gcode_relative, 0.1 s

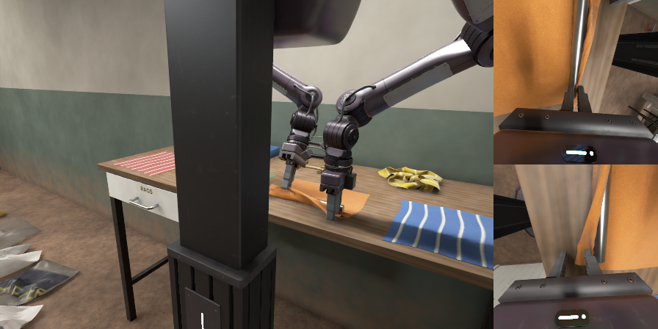R 246 -88 866, 0 0 -100, 100 0 0, 33. L 302 77 889, -47 0 -88, -88 -1 47, 7. Base. Camera -460 -284 1202, 80 53 -28, 56 -83 0

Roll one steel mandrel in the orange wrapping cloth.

T1 G91 G1 X-0.1 Y-0.2 Z-1.6
T2 G91 G1 X0.0 Y0.0 Z0.0 A0.0 B0.0 C0.0 S5.4
